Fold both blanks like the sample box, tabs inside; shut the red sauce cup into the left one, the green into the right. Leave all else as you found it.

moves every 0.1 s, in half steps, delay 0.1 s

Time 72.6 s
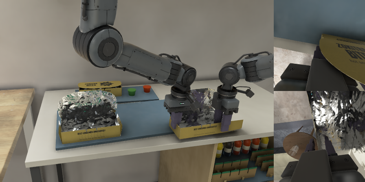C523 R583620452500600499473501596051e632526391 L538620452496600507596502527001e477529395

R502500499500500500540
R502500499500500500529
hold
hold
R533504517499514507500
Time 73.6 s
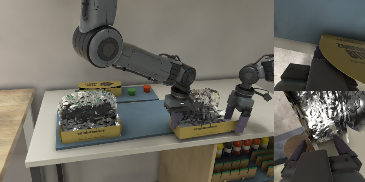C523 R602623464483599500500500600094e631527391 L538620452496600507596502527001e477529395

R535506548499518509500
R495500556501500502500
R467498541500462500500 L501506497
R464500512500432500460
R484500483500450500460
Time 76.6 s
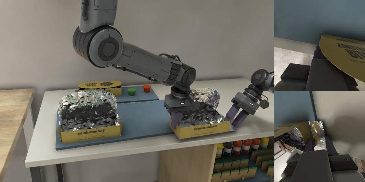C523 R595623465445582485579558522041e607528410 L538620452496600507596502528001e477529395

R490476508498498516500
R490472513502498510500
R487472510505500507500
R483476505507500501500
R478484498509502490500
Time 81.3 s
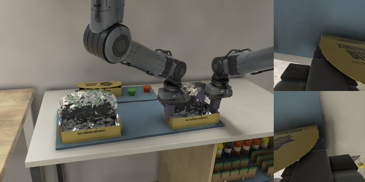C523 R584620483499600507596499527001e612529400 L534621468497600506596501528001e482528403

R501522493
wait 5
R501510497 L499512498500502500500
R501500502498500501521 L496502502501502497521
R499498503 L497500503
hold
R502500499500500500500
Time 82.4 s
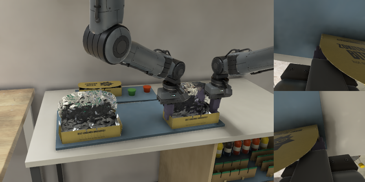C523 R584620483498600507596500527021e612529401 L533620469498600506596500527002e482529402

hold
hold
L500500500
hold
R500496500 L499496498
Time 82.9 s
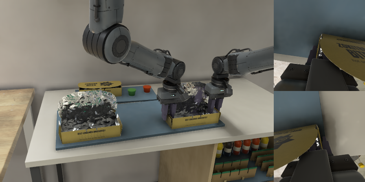C523 R584620483498600507596500527022e612529401 L533620469498600507596500527022e481528402

R503468501 L497468499
R504434498502500499535 L497434499502500499535
R503406492505498502500 L502406488507504501500
R505388485509494505500 L504388479514510503500
R505380481510494504500 L502380473519512503500
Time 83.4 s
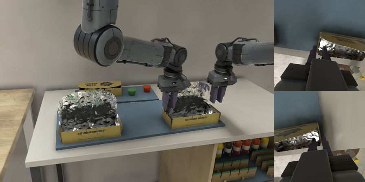C523 R585600481496599511596501529022e613529390 L534600467498599513597499523028e474528395

R503380481512494504500 L489384479519514503500
R492382490513492506500 L451412496519514503500
R475392502515492505500 L411444515521514504500
R437428526515492505500 L386470527521514504500e405462474
R408464550513492506500 L379486532519514503500e415460465
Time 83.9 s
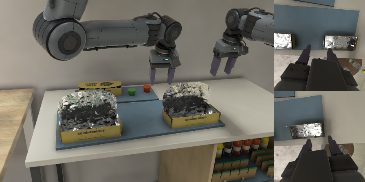C523 R579571481491597523593501536057e611528383 L517579467497595532599499510057e451521390

R396484564513494506500 L379492536518512501500e420454468
R393490565513494506500 L386492533516510502500
R394494562511494506500 L432496519510506503500
R392496563511494506500 L479500506
R394494562513492506500
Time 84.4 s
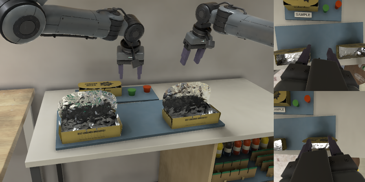C523 R550568498485593533591500541057e610528407 L494578473499591542600500503057e436512384

R400494558513492506500 L500500500500500500500
R437496536
hold
hold
R499502498
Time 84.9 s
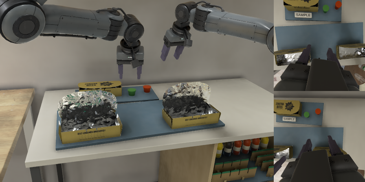C523 R536567507481591538590500544057e604526417 L494578473499591542600500503057e436512384

B501500500
B508501507
B522502519
B537503533
R498496507 B549504543
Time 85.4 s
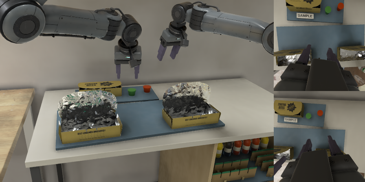C523 R528568514479591537587500549057e602526429 L489578479497591542600500508057e435512387

B555505548
B555505548
B549505544
R502502498500500500500 B540504536
B527503524
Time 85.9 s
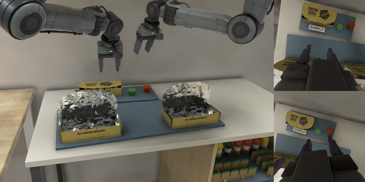C523 R502567537473591533577500563057e589526465 L469577495489591541597500525057e432512395

B511501510
hold
L503502495
hold
hold
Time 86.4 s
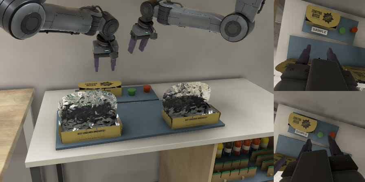C523 R499568539473591532576500565057e587526468 L467577496489591541596500527057e431512396

hold
hold
R500508500e500510500 L500508500e500510500
R500526500e500526500 L500526500e500526500
R500540500e500538500 L500540500e500538500
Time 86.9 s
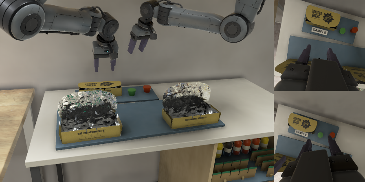C523 R499570539473591532576500565057e587529468 L467580496489591541596500527057e431515396

R500546500e500542500 L500546500e498540500
R500542500e500542500 L500542500e498540500
R500532500e500538500 L500532500e502540498
R500516500e500522500 L500516500e504524497
hold
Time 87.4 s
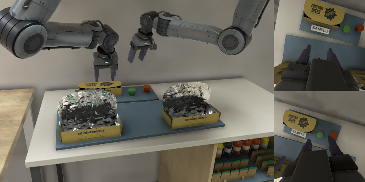C523 R499580539473591532576500565057e587539468 L467590496489591541596500527057e431525396

hold
hold
hold
R500540498
R498580498
R499596496
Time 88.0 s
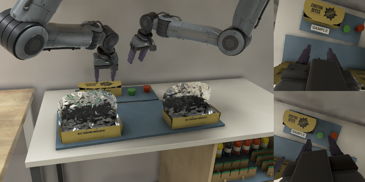C523 R499586538473591532576500565057e587538468 L467590497489591541596500527057e431524396

R500592498500498500500
R500592498
R498584498
R498550498
hold
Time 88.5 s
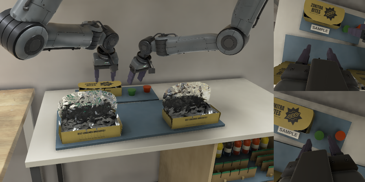C523 R498610538473591532576500565057e585538470 L466590496489591541596500527057e431524396

R500502500
hold
hold
hold
hold
R491528509
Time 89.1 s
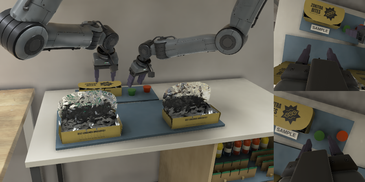C523 R498611538472591532576500565057e585538470 L467590496489591541596500527057e431524396

R484556518500500500496
R481560521
R484552516 L500500500
R493530509
R498508502
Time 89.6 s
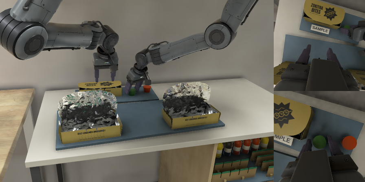C523 R494624542472591532576500565056e574533476 L467590496489591541596500527057e431524396

R502500500500500500496
hold
R500500500500500500496
hold
R500500500500500500496
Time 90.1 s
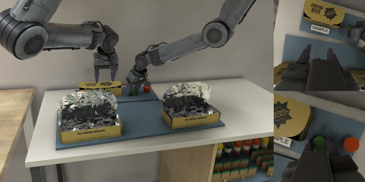C523 R494624542472591532576500565045e574533476 L467590496489591541596500527057e431524396

hold
R500492500
R499446496500506500496
R505396489500514500500
R512376484500518500500
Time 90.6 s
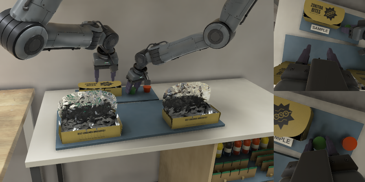C523 R494616542473591533578500563043e579536472 L467590496489591541596500527057e431524396

R524378484500518498500 L505502505
R556396484500518498500 L531514534500508500500
R591422485500518500506 L560526566500516500500
R617450485500518500500 L576530580500518500500
R625468486500518500500 L576530580500518500500
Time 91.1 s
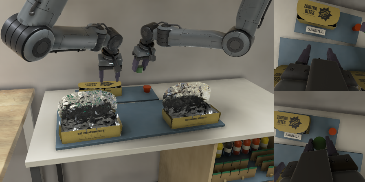C523 R510588537479590537587500549042e598540464 L475594506492591541598500519057e437530409

R627478486500516500500 L572530577500520500500
R629480485500516498500 L574530576500520500500
R630480487500516498500 L574530578500518500500
R630478487500516500500 L574530578500518500500
R627478486500516500500 L572530577500518500500e551498588
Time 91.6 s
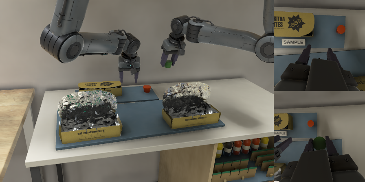C523 R545581533485591540594500535042e618539445 L496602528499591542600500501057e451535432

R617480487500516498500 L572530577500518500500
R572488494 L570530579502518500500
R524496499500504500500 L567528573502518498500
L538516543500510500500
L512504512500504500500
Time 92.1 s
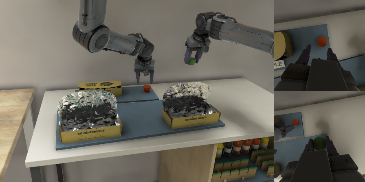C523 R565577531489591541597500526042e618537432 L515610549506591542599500484057e467532453

L500502498
L498500498
hold
hold
L500530512
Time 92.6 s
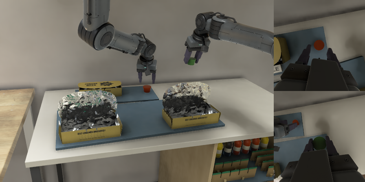C523 R565578531489591541597500526042e618537432 L515611549507591542599500484057e467532453

L502558526500500500496
L504562528
L503552522
L501532510
R500500500 L501510504500500500496
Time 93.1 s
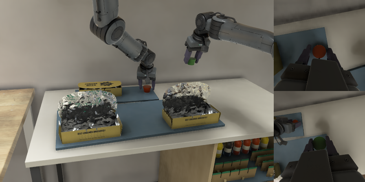C523 R565578531489591541597500526042e618537432 L516624555507591542599500484053e478527463

hold
L500498500500500500496
hold
L500500500500500500496
hold
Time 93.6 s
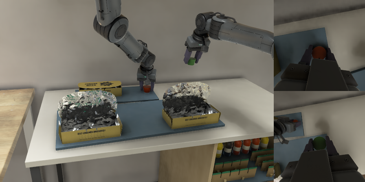C523 R565578531489591541597500526042e618537432 L516624555507591542599500483044e478527463

L500500500500500500496
hold
hold
L500500500500500500496
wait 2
L501454494500494500500
L503408490500488500500
L495388482498486500500e450518461
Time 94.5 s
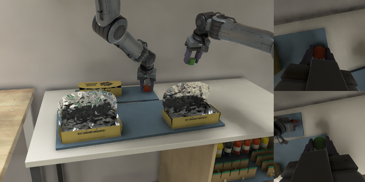C523 R565578531489591541596500526042e618537432 L516614554505590542599500488042e472530458

L493380479500484500500
L473388464500482500500
L445412439500482500500
L420440425500482500500
L409464416498484500500
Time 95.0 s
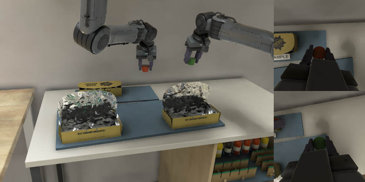C523 R565578531489591541596500526042e618537432 L508589543499590543600500502042e460536440

L405476413498484502500
L403478413500484502500
L403478413500484500500
L405478413500484500500
L405478413500484500500
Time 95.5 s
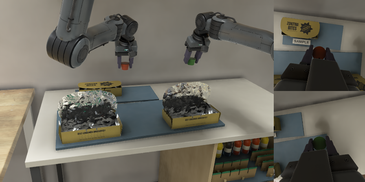C523 R565578531489591541596500526042e618537432 L482582519493591542599500517042e452537411

L403478413500484500500
L430486435498488502500
L470494472498494502500
hold
hold
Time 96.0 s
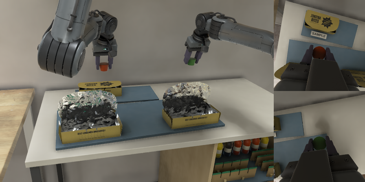C523 R565578531489591541597500526042e618537432 L465578503488591541596501526042e456535394

L500502498
B496501500
B486505500
B474510501
B462515501
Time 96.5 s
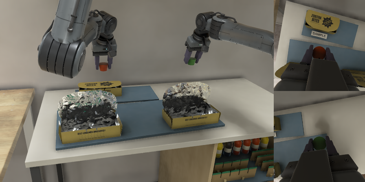C523 R565577528489591541596500526042e617537426 L464578500488591541596501527042e455535388

B453518501
B447520501
B444521502
B445521502
B449520501
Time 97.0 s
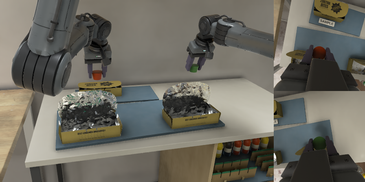C523 R561578497489591540596500527042e614537395 L461578469488591540596501527042e452535357

B457517501
B466513501
B478508501
B491503500
L501498506
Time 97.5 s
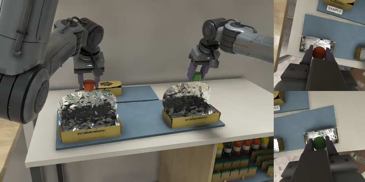C523 R559578476488591540596500527042e613537378 L459578448488591540596501527042e451535339

hold
hold
hold
hold
R500554500 L502552502
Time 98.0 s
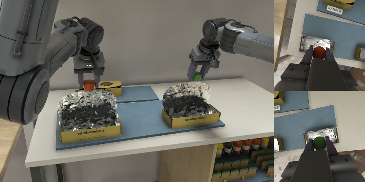C523 R559578478488591540596500527042e613537379 L459578449488591540596501527042e451535340

R498608500 L502608502
R496628499 L492628497
R500626498 L496626499
R502626498 L500628498502500498500
R500620498 L498620498
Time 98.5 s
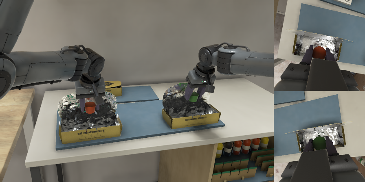C523 R559607477489591540596500527042e611538380 L459607449488591540596501527042e435531347

R498586500 L500586500
R500546500500500500522 L500546500500502500522
R500518500 L500520500
hold
hold
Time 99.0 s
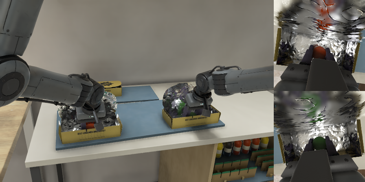C523 R558623477489591541596500527042e608539383 L458623449489591541596500527045e438533350

hold
hold
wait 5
R500500502
hold
hold
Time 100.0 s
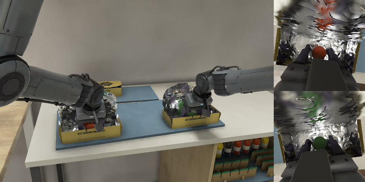C523 R558623477489591540596500527064e608539383 L458623449489591541596500527064e438533350

hold
R500446498 L500446500
R499392496498500498500 L500394500496498499500
R501376496492500497500 L500374500492500497500
R502380500490500497500 L502378502490500497500
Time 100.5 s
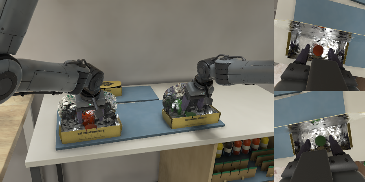C523 R558605477489592538596500527064e611538380 L459605449490592538596499527064e437531345

R499396506490500497500 L499396506490500497500
R497416510490502497500 L495418511490500497500
R496426515492500497500 L494428515492500497500
R488444544489500495500 L485444542490500499500
R477466586487500496500 L475468582486498498500
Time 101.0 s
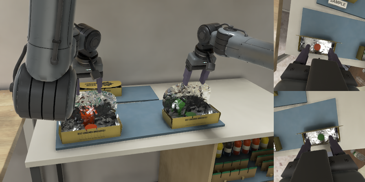C523 R557582484492596528596500527064e603540386 L456582456492595529596500527064e468541353

R474504590488500498500 L476504590485500496500
R481550557485500496500 L488548558485502496500
R497566504483500494500 L499564506483500496500
R505546479485500496500 L505548479483500496500
R513540464483500496500 L513542464483500494500
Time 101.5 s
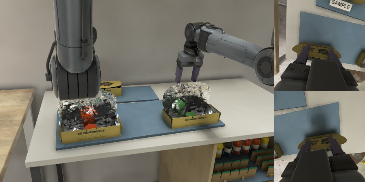C523 R554591493496599516596500527064e592541401 L454591465496599516596500527064e469541371

R514550454483500494500 L514550456481500494500
R511558460483500494500 L509556462481500496500
R510574466479500495500 L510576468481500494500
R505574477479500495500 L503570477481500494500e475498528
R497542506483500496500 L497542506483500494500
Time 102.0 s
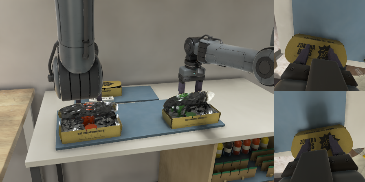C523 R556606484500600498596500527064e589541402 L456607456500600498596500527064e468541373

R496530515485500496500 L498530516485500496500
R497528508485500496500 L501526508485500496500
R499522508487500496500 L499522506487500496500
R499518510487500496500 L497518510489500495500
R502524498492500497500 L500524500492500497500
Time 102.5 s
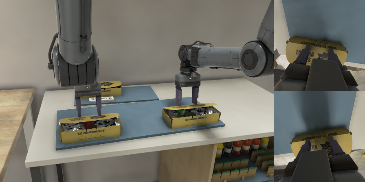C523 R556614487504599485596500527064e584539413 L456614459505599485596500527064e465538385

R504530485 L502530488
R505534477 L507534475
L508534469
hold
hold
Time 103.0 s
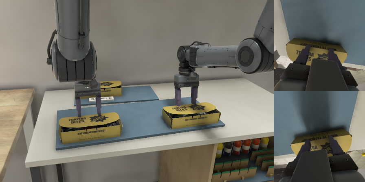C523 R555614488504599485596500527064e584539413 L455614461504599485596500527064e464537386

hold
hold
hold
hold
hold
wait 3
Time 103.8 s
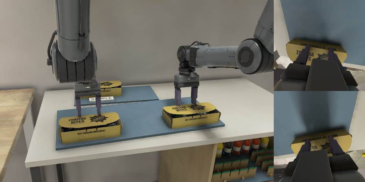C523 R555614488504599485596500527064e584539413 L455614461504599486596500527064e464537385

hold
hold
hold
hold
hold
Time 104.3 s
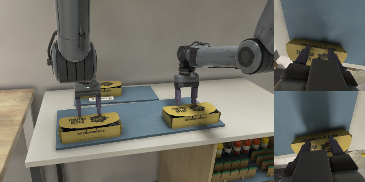C523 R555614488504599485596500527064e584539413 L455614461504599486596500527064e464537385

hold
hold
R505518479 L505518477
R504500485500500500530 L506500483498500498530
R504468485517500504500 L504468483517500504500
R506432483536500509500 L504434481536500509500
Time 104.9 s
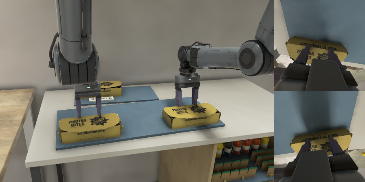C523 R556609486502600494596500527067e586541409 L456609458502600494596500527072e467539381

R514428456542500513500 L510428454542500513500e503514370
R518436435544500512500 L516436435542500513500
R515444433540500511500 L517444433540500511500
R514450442536500509500 L519450443538500509500e386458358
R510462456527500508500 L516460457529502506500e391450396
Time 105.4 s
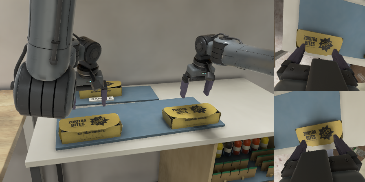C523 R560593472493596527596499526094e609538378 L459594444492596527596501528094e453537343

R505482475515500506500 L513482476e441468449
L505496495e482490486
Le496498499
R500502500 L500502500500500500500
L500502498
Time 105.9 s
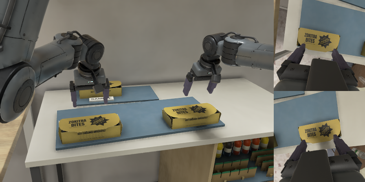C523 R560591469491594533596500526094e614536374 L461591441491594533596500527094e446533337

hold
hold
hold
hold
hold
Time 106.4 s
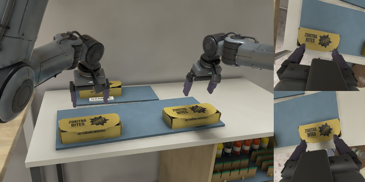C523 R561591469491594533596500526094e614536374 L461591441491594533596500527094e446533337

hold
hold
hold
hold
hold
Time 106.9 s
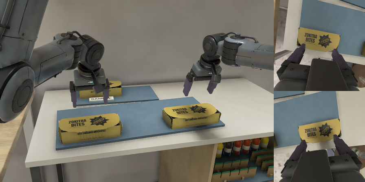C523 R561591469491594533596500526094e614536374 L461591441491594533596500527094e446533337

done
